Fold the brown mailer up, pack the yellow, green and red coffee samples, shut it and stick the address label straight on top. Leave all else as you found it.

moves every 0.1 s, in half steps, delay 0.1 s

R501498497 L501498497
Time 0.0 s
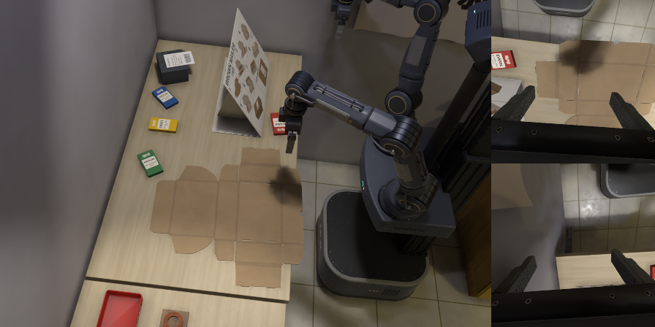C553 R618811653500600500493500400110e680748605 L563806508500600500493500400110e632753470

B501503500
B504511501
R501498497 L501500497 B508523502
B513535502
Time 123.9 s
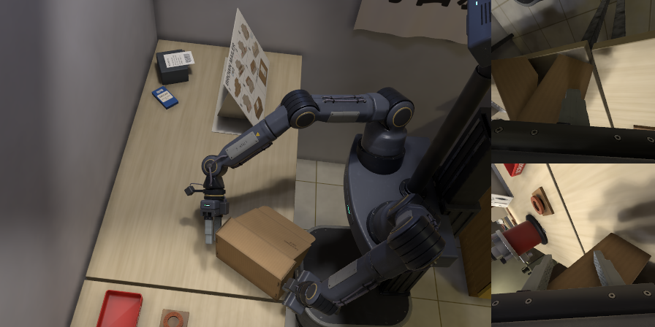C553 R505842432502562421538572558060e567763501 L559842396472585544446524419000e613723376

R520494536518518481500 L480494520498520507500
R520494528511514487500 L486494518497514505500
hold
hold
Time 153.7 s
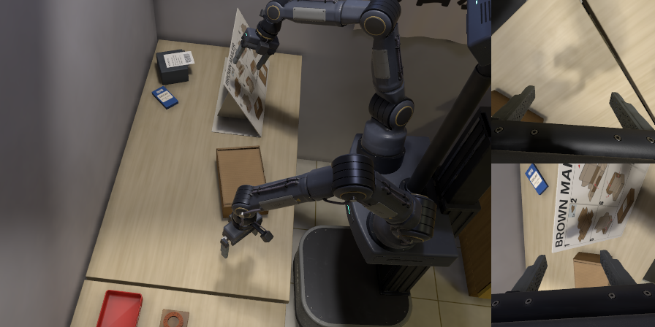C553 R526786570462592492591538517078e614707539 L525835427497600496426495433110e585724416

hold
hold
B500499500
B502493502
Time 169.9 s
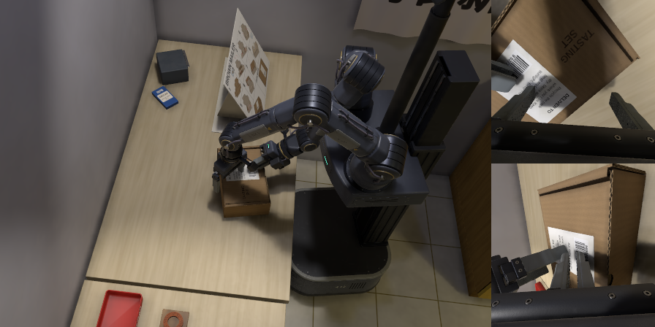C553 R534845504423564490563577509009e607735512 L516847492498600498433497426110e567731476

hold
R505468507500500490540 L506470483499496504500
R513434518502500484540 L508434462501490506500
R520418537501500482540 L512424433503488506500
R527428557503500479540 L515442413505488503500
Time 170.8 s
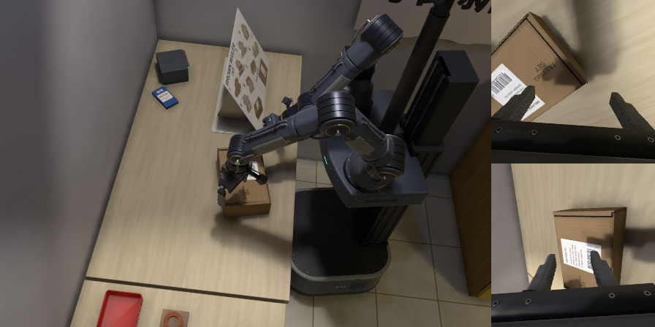C553 R540825520439578491578562511050e619714533 L520831466493600503443499418110e582720456

L510484436
hold
hold
L501498504
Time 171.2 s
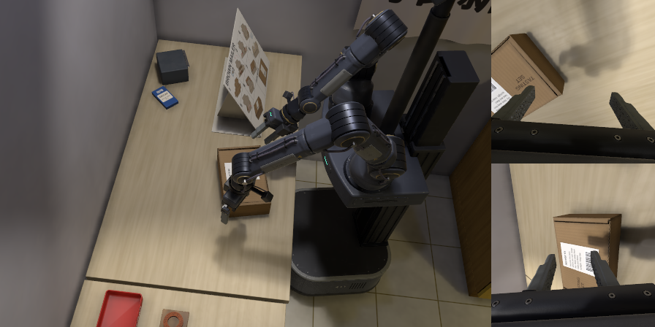C553 R540825520439579492578562511057e620714533 L521829455493600505446501416110e585720452

hold
hold
hold
hold
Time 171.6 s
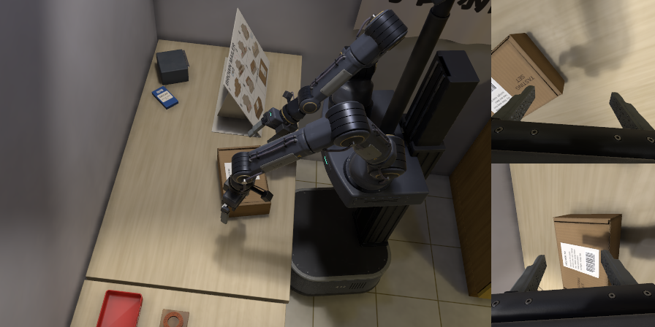C553 R540825520439579492578562511080e620714532 L521829455493600505446500416110e585720452

hold
hold
R501500504 L503500504
hold
L501498504
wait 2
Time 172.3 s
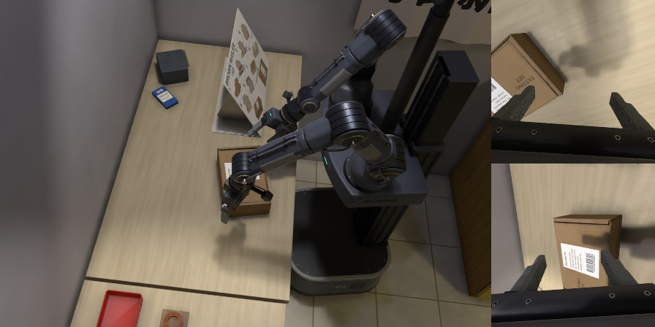C553 R540825520439579492578562511080e619714533 L521829455493600505446500416110e585720452

hold
hold
hold
hold
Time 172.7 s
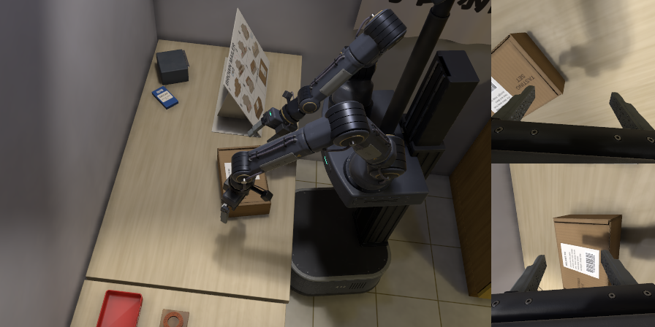C553 R540825520439579492578562511080e619714533 L521829455493600505446500416110e585720452

hold
hold
hold
hold
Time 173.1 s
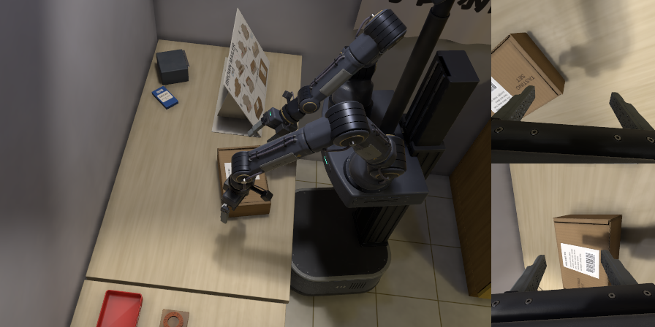C553 R540825520439579492578562511080e619714533 L521829455493600505446500416110e585720452

done
